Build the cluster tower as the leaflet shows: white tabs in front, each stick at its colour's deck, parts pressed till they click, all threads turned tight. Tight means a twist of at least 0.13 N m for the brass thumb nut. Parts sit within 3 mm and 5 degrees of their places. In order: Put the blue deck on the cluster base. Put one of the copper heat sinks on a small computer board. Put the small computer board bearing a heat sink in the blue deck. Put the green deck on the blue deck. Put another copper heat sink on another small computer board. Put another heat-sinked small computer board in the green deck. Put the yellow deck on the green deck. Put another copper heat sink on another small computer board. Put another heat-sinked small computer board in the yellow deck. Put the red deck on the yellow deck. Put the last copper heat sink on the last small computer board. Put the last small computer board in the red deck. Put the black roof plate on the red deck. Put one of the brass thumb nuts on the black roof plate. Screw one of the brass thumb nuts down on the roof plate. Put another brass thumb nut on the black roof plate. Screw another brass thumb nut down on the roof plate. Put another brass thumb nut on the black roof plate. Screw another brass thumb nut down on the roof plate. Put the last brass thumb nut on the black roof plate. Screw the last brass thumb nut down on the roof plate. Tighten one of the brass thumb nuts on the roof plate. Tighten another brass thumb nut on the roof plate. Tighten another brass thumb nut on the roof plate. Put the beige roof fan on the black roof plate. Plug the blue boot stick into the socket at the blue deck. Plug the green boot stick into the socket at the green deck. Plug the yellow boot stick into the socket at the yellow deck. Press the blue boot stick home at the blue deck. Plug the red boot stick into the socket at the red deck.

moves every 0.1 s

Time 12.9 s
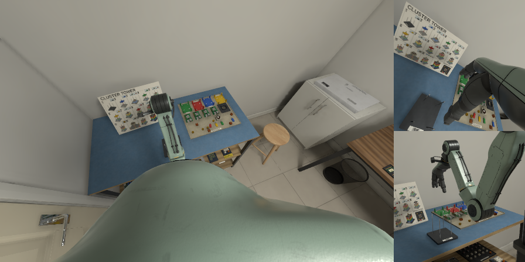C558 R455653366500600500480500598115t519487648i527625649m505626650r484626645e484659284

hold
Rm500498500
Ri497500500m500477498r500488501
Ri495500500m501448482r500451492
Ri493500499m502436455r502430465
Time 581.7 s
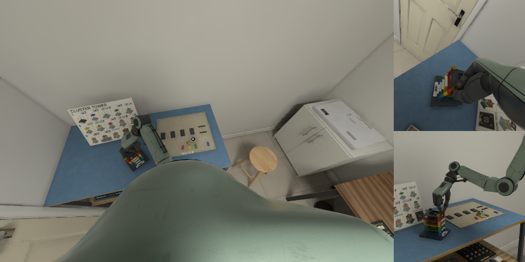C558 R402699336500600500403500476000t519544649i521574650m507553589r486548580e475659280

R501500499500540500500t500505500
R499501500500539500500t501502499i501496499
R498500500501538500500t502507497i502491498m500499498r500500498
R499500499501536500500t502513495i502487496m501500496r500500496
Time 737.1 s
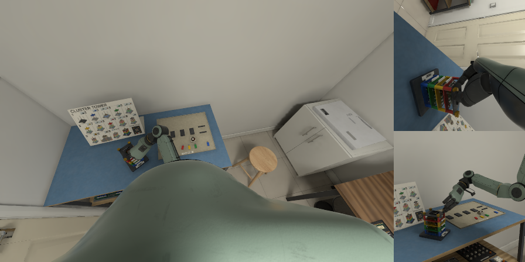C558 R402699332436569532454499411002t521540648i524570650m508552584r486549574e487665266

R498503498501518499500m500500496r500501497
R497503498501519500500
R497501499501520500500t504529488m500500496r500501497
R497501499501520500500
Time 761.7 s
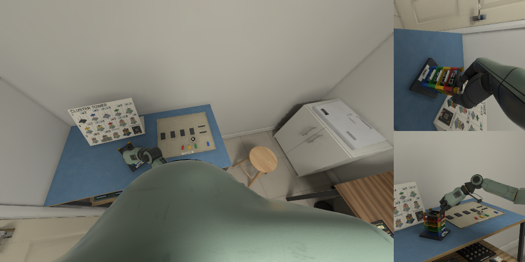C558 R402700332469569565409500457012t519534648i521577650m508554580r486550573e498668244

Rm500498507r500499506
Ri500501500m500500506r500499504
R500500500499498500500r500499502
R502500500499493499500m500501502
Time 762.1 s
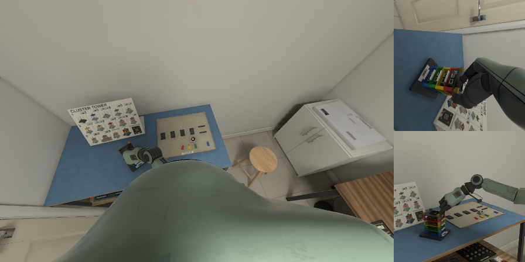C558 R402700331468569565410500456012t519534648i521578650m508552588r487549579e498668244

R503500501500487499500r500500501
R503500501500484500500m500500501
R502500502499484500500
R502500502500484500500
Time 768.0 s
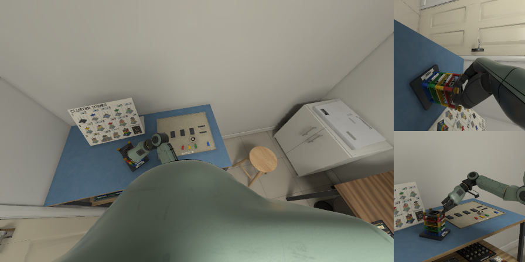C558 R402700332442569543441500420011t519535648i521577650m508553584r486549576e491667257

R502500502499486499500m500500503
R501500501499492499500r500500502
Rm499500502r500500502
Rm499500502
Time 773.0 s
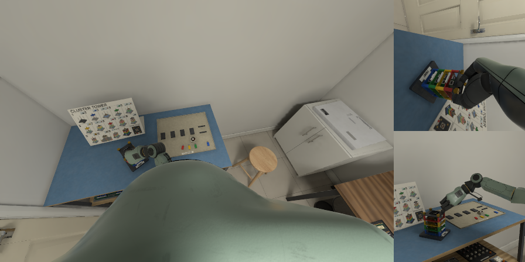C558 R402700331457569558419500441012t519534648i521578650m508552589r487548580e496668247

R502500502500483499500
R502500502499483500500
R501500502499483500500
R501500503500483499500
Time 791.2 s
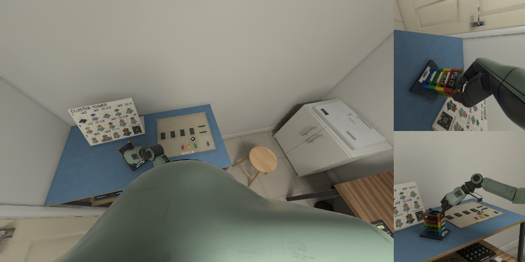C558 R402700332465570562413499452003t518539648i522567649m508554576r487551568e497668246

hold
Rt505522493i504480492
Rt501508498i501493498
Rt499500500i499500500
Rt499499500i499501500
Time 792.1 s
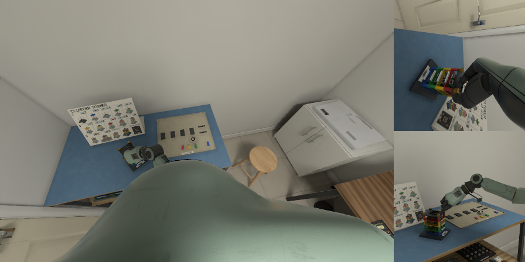C558 R402700332465569563412500452008t518536648i521572649m508554576r487551568e497668245

Ri499508500m500498505r500498507
Rt501499500m500499509r500497508
Rt501501500i499502500m500501506r500499507
Rt501502500m500500503r500500505
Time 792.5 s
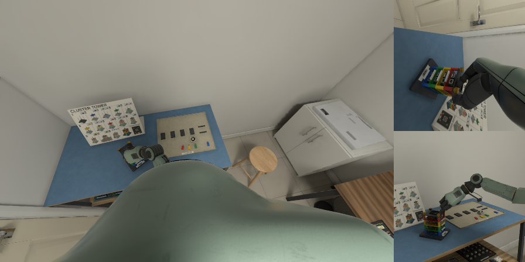C558 R402700332465569563412500452014t519534648i520579650m508553584r487549577e497668245

Rm500500503r500500503
Ri500499500
Rm499500503
R501500500500499500500m499500503
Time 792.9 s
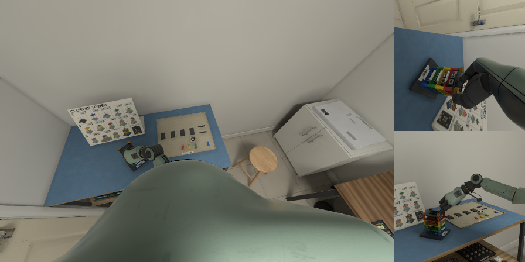C558 R402700332465569563412500452012t519535648i520578650m508552588r487548579e497668245

R502501500500493499500
R502501501500486499500
R502500502500482500500
R502500502500482500500
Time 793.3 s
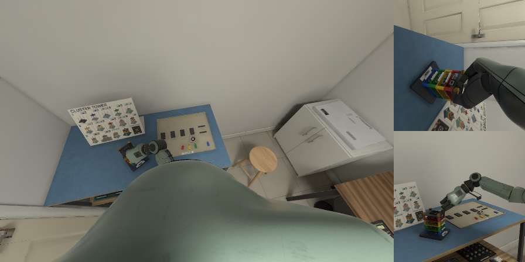C558 R403700332453569555424500434012t519535648i520578650m508552589r487548579e494668250

R502500503499482500500
R502500503499481500500
R501500502500481499500
R501500502500482499500
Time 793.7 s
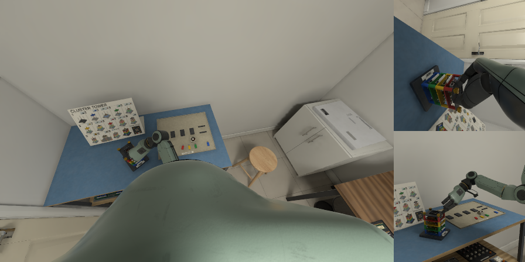C558 R403700332440569539446501416012t519535648i521578650m508552589r487548579e490666260

R501500503499483499500
R501500503499484499500
R500500502500490500500
R500500501500497500500
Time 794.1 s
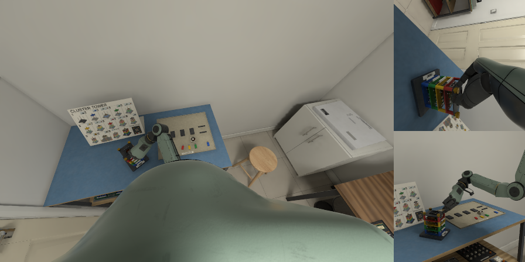C558 R403700333433569527462500407012t519535648i520578650m508552589r487548579e486664269

hold
hold
Rt500504500i500496500
hold
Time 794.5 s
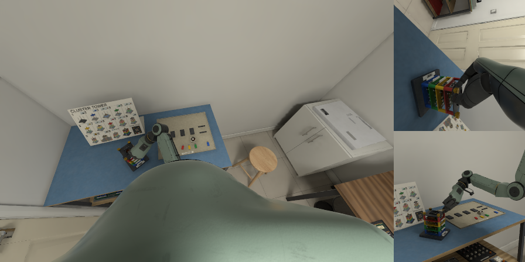C558 R403700333433569527462500407009t519536648i521576650m508552589r487548579e486664270

Ri500496500
Rt500498500i501496500
Ri501496500
Ri501495500
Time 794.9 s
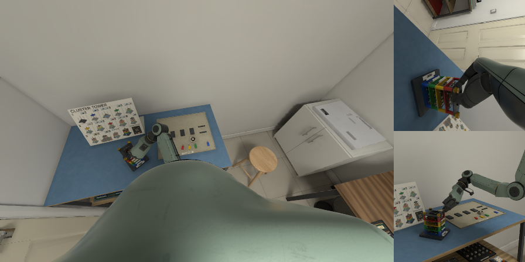C558 R403700333433569527462500407008t519536648i521573650m508552589r487548579e486664270

Ri500495500
R500501500i500499500
Rt501507499i501493498m500500499r500500499
Rt502517495i503483493m500500496r500500497
Rt503527491i505474488r500500496
R500501500500501499500t503528490i506472487m500500496
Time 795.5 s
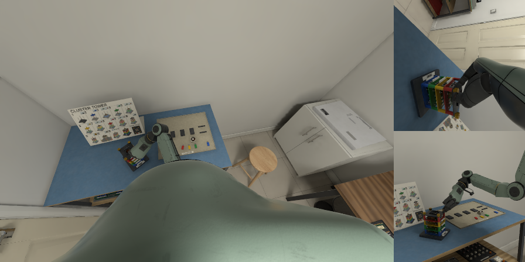C558 R403700333433569527462500407004t520538648i522569650m508553586r487548576e486664270

R500501500500507499500i505473488m501500496r500500497
R499501499500514500500r500500497
R498501499500518500500m500500496r500500497
R498501499501519500500m500500496r500501497
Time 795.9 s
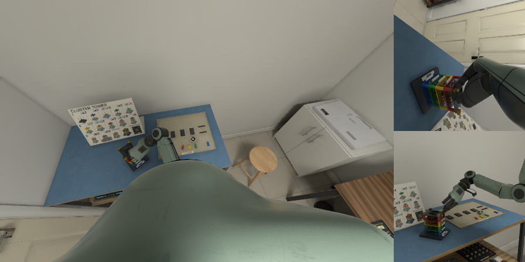C558 R403700333440570538446500416003t519538648i522568649m508553582r487548573e488666263

R498501499501519500500
R499501499501519500500t504528489m500500497r500501497
R499501499501519500500
R498501499501519500500m500501497r500501498
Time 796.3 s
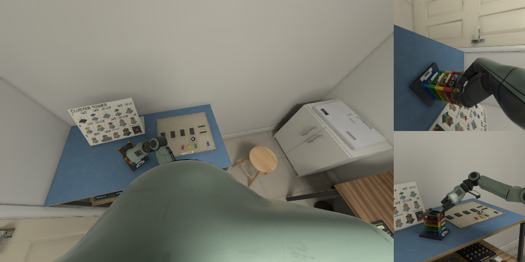C558 R402700332451570552428500431003t518538648i522568649m508553578r487550570e493667252

R498501500501518500500
R498501500501516500500t506528489r500502499
R498501502501510501500
hold
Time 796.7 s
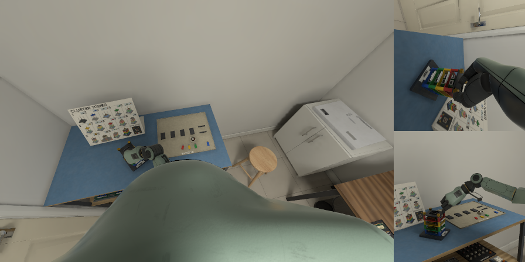C558 R402699332465570563413500451002t518540648i523568649m508554576r487552568e497668246

hold
Rt504520493i502480492
Rt502507498i501493498
Rt500499500i501500500
Ri501500500
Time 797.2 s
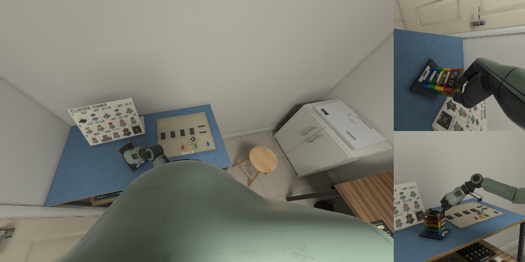C558 R402699332465569563412500452005t518538648i523569650m508554576r487552568e497668245

Ri500501500
Rt500500499
Rt500498500i500502500
Rt500496500i500504500
Ri500504499
R500501501t500499500
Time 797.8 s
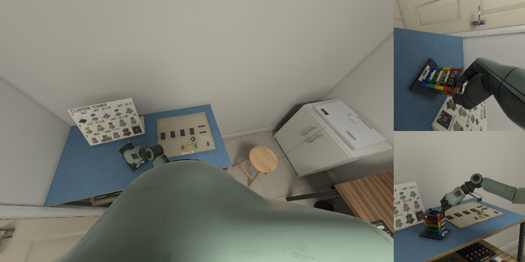C558 R402699332465569563412500452010t518535648i523573650m508554576r487552568e497668245

Rt500501500
hold
hold
R501501500500493499500i499500501
R502501501499485499500
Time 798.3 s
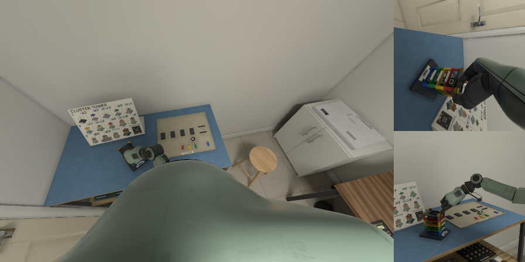C558 R402700332463569562414501448010t518535648i522574649m508554576r487552568e496668246

R503501502499482500500i500500501
R502501503500482500500
R502501503500482500500i501499500
R502501502499481499500
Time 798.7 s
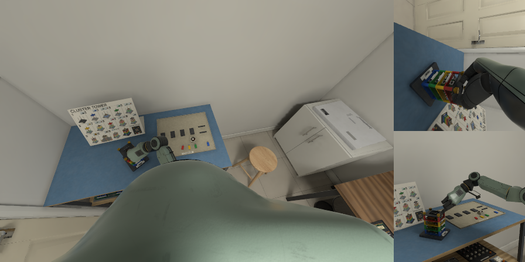C558 R403700332447569550431500427010t518535648i522574650m508554576r487552568e492667254

R502501502499481499500
R501501503500482499500i501499500
R501501503500482499500
R501502502499484499500
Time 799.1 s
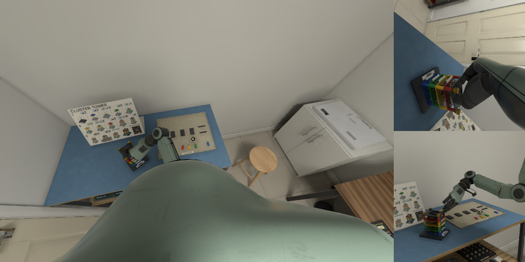C558 R403699333436569533454500411010t518535648i522574650m508554576r487552568e487665266

R500502502499491499500
R500502501500497499500
hold
Rt501500501i499500501m499499514r500496512
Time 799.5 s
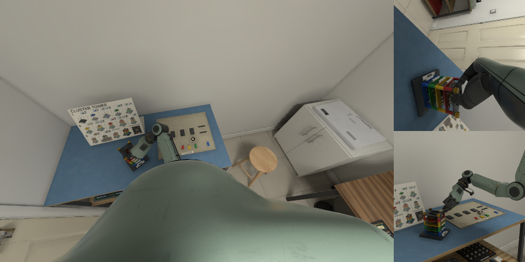C558 R403699333433569527462500408010t518535648i522573650m508554576r487552568e486664270

Rt501503501i499497501
Rt501504501m500500511r500498509
Rt501505500i501494500
Rt500501499i500497499
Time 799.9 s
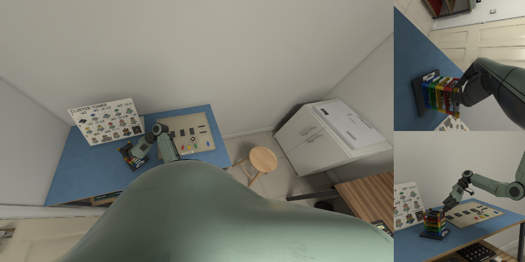C558 R403699333433569527462500407006t519537649i521571651m508553590r487548579e486664270

Rt501512496i502487495m500500498r500500499
Rt502523492i504477490m500499496r500500496
Rt504530489i506470487
R499501501500501500500t503530489m500500496r500500496
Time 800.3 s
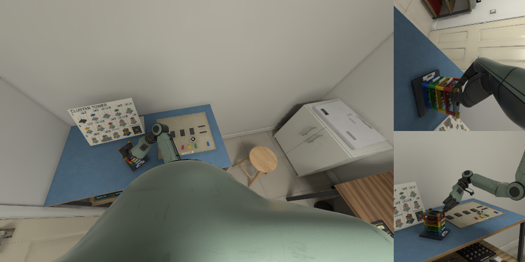C558 R403700333433570527462500408002t520539648i522569650m508552586r487548576e486664270

R499501500500508499500t503529489m500500496r500500497
R498501499500515499500m500500496r500500497
R497501499501518500500m500500496r500501497
R497501499501518500500
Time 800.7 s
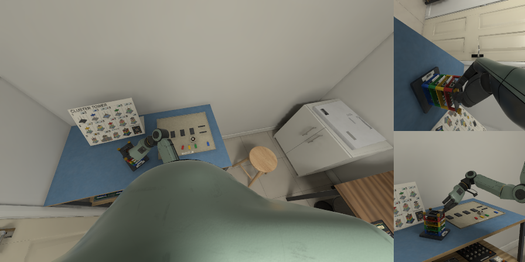C558 R403700333441570540444500417002t518539648i522568650m508552581r487549572e489666263

R497501500501519500500m500500496r500501497
R497501500501519500500
R496501501501520500500m500501497r500501497
R496501502501520500500
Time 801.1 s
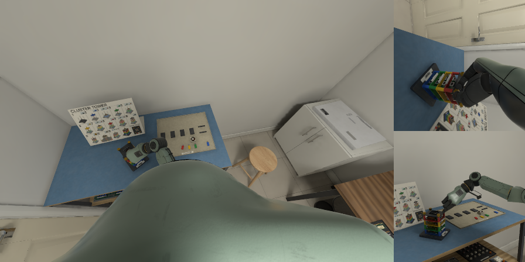C558 R403700332455571555423500436000t520541648i522567650m508553577r487550569e493667252

R495501503501518500500
R495501504501516501500i505474488m500501499r500502499
R497501505501511501500
Rt500520491i504481490
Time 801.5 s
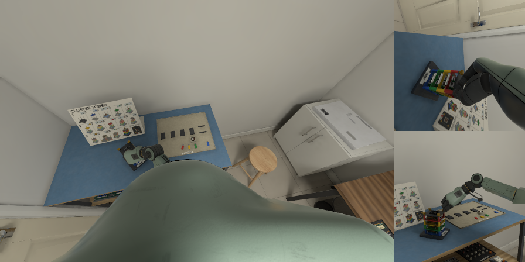C558 R402700332466570562412500452000t522546647i523561648m508554576r487552567e497668246

Rt501521491i504480490
hold
Rt500521492i504481490
Rt499514495i502489494m500500502r500498503
Rt498499500i500505500m500499504r500497508
Rt497490502i498515502m500498511r500498507
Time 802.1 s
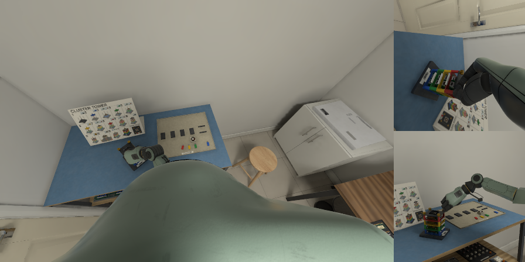C558 R403700332466570562412500452000t522546646i523562647m508554578r487550571e497668245

R497500505t497487502i498517503m500499507r500498508
Rt496486502i497518503m500500503r500499506
Rt497491501i498508501m500500503
Rt499498501m500500503
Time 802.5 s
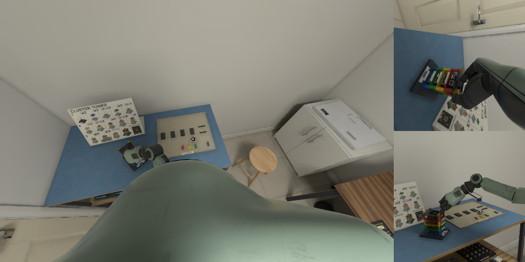C558 R402700332466570563412500452016t519532649i520580650m508553586r487548579e497668245

Rt500502500
Rt501504500m499500502
Ri500497500
hold
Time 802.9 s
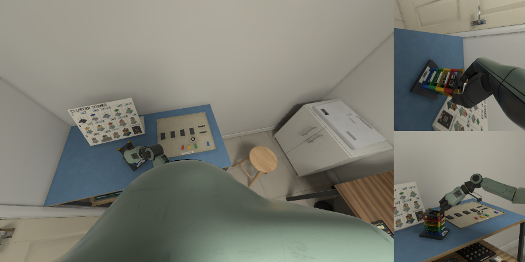C558 R402700332466570563412500452014t519534649i520581650m508552589r487548580e497668245

Ri500497500m500500501
Ri500497500
hold
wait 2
Ri500499499
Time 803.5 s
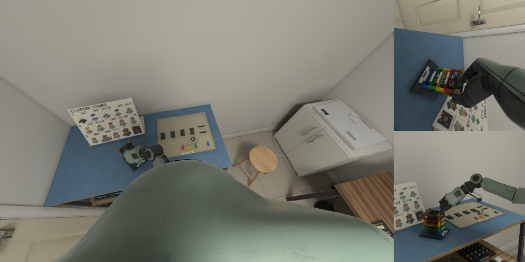C558 R402700332466570563412500452011t519535649i520578651m508552590r487548580e497668245

R500501500500499500500
R501501503500494500500
R502501505501487500500
R502500506501484499500
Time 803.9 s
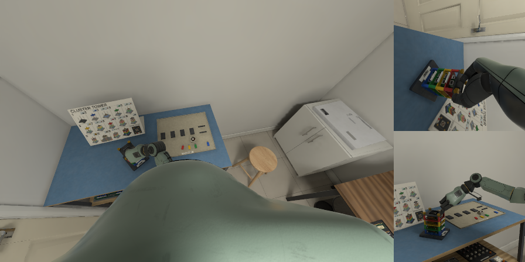C558 R402700333458569559419500441011t519535649i521577650m508552590r487548580e495668248

R501500505500483499500
R501500504500483500500
R502500503499483500500i500501501
R502500502499483499500
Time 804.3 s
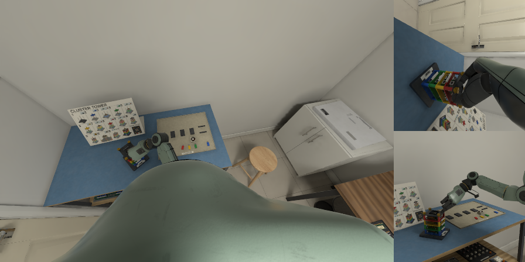C558 R403700334444569546437500422011t519535649i521577650m508552590r487548580e491667257

R501501502500483499500i500501500
R501501503500484499500
R501500503499485499500
R500500502499491500500
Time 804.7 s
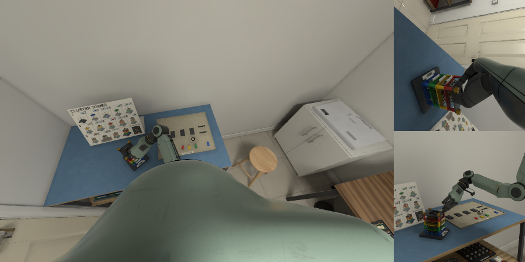C558 R403700334435569532457500410011t519535649i521577650m508552590r487548580e487665267

R500500500500497500500
hold
Rt500503500
Rt500506500i500497501
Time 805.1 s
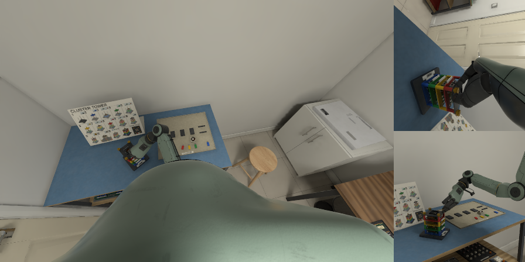C558 R403700334435569531457500409011t519535649i521577650m508552590r487548580e486664269

Rt500506500
Rt500501499i500495500
Rt500500499i501493499
Ri501493499
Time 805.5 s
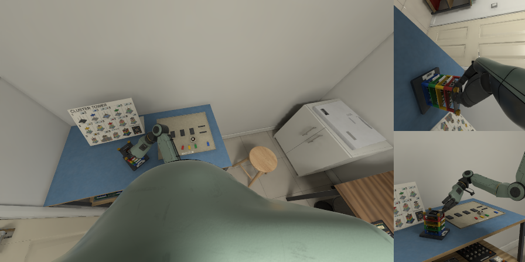C558 R403700334435569531457500410006t520538649i521573651m508552590r487548580e486664269

Ri501496500
Rt501511497i502490497m500500498r500500499
Rt502523493i503480492m500499496r500500496
R500501501t503531488i505471487
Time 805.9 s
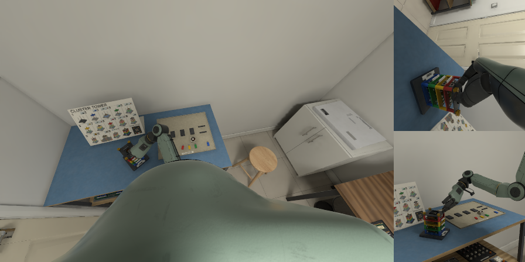C558 R403700334435569531457500410003t520539648i521570650m508552587r487548577e486664269

Ri505472487m500500496r500500496
R500501500500505499500t503530488i505472487m500500496r500500497
R500502498500511499500i504471487m500500496r500500497
R500502498500514500500t502529489m500500496r500500497
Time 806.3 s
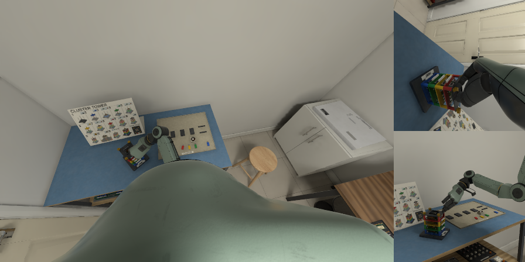C558 R403699334439570537448500415002t520540648i522570650m508552582r487548573e487665266

R499502498501513500500m500500496r500501497
R499501499501508500500
Rm500500497r500501497
hold
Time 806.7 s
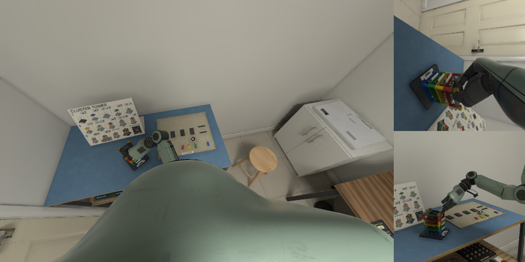C558 R402700334442569543440500420002t519539648i522569650m508552578r487550570e490666260

Rt505530488i505473488m500501498r500501498
hold
Rm500502498r500502499
Rt505528489i505475489
Rt504523492i504480492r499501499
Rt504526491i504477491
Rt505529489i505474489
R500501501500501499500t505530488i505473488
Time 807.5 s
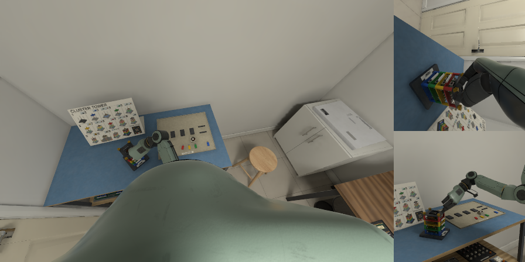C558 R402700334442569543440500420004t519540648i521569650m508554575r486552567e490666260

R500501500500505499500
R499501499500510500500
R499501499500512500500
R499501499501511500500
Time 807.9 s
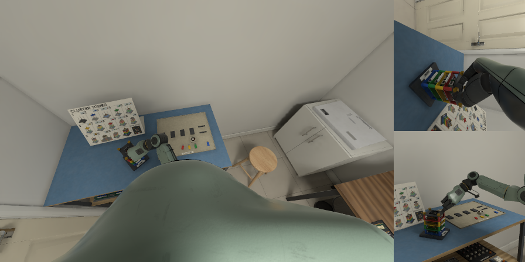C558 R402699334449570550430500429004t519539648i522569650m508554575r486552567e491667256

R500501500501507500500
hold
hold
hold
hold
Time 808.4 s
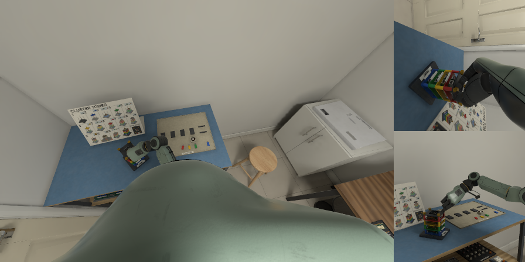C558 R402699334451569553427500432003t519540648i522569650m508554575r486552567e493667254

hold
hold
R500501500500506499500t506531488
R499501499500510499500
R499501499501511500500
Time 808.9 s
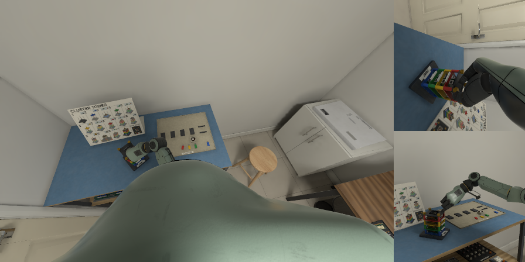C558 R402699334455570556422500437004t519539648i522569650m508554575r486552567e493667251

R499501499501511500500
R500501500500507500500
R501501500500503500500
hold
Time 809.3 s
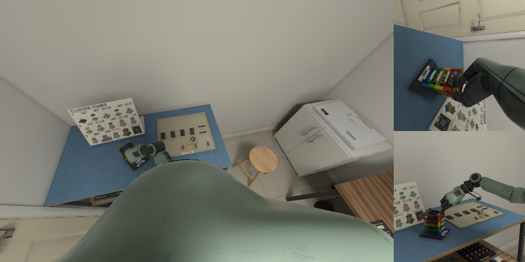C558 R402699334460569560416500445004t519539648i522569650m508554575r486552567e495668248

Rt508531488
hold
hold
hold
